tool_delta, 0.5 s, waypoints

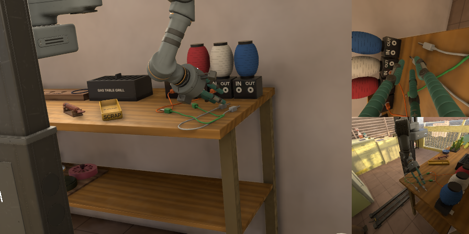R 117 304 1428, 59 51 62, 45 43 -78, 33. Base. Camera 1127, -2 24 97, 99 10 0

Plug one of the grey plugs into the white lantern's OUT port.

R489508518500501501500 B500500500
